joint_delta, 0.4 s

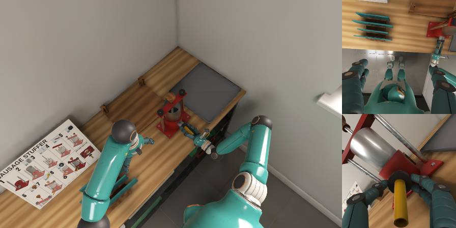R joints 50 81 -89 118 121 75 94, 497 -358 858, 100 0 1, 1 -68 -73, 46, tips 0 -32 146, 12 32 147, -12 32 147. L joints 137 33 -67 67 -64 112 -17, 439 -30 1227, 0 0 -100, 0 -100 0, 126, tips 0 75 145, 12 -74 147, -12 -74 147. Torso joints 442. Base. Camera 126 46 2076, 36 -30 -88, -72 -69 -6

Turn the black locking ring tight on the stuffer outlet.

R510502488501500504455504t500497500i500502500m500502500 L501500500500500501500500 B500500500
